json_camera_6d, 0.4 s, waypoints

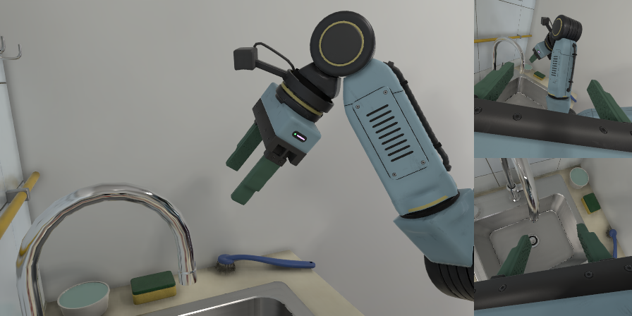R 3 25 505, -57 73 38, -10 -52 85, 69. L 262 -58 256, -68 -6 73, 71 -28 64, 110. Camera 480, -5 -98 -22
{"right": {"position": [0.003, 0.025, 0.505], "rotation": [-0.814, -0.445, -0.373, -0.105, -0.519, 0.848], "gripper": 0.069}, "left": {"position": [0.262, -0.058, 0.256], "rotation": [-0.169, -0.958, -0.232, 0.711, -0.282, 0.644], "gripper": 0.110}}

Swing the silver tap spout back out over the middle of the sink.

{"right": {"position": [0.004, 0.025, 0.507], "rotation": [-0.816, -0.441, -0.373, -0.108, -0.518, 0.848], "gripper": 0.069}, "left": {"position": [0.261, -0.058, 0.256], "rotation": [-0.169, -0.958, -0.232, 0.711, -0.282, 0.645], "gripper": 0.110}}
